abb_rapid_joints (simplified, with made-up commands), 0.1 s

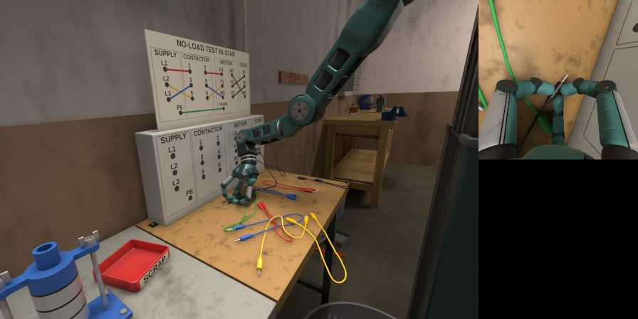R joints 6 29 43 23 -98 -12, 514 66 5, 31 43 -85, 95 -16 27, 12, tips 0 -16 136, 11 6 136, -12 7 136. Torso joints 743. Base. Camera 45 667 381, 55 -79 -27, -82 -57 -4
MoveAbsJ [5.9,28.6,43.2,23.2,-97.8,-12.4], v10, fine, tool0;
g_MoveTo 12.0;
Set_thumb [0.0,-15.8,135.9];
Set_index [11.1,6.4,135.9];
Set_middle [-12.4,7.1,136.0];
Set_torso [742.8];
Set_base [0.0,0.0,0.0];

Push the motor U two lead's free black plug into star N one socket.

MoveAbsJ [5.9,28.9,41.8,23.3,-97.1,-12.7], v60, fine, tool0;
g_MoveTo 0.0;
Set_thumb [0.0,-12.0,134.1];
Set_index [8.3,4.5,133.3];
Set_middle [-8.6,5.3,134.1];
